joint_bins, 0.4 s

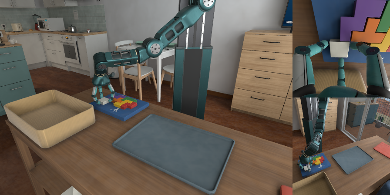R joints 64 46 42 -40 -86 -93, 250 -515 43, 0 0 -100, 86 51 0, 62, tips 0 -48 153, 31 18 153, -30 17 153. Torso joints 671. Base. Camera 1151 -173 475, -90 -10 -42, -10 99 -2

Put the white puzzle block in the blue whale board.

128 125 145 128 117 119 106 128 128 128 128 128 128 128 128 128 128 128 128 128
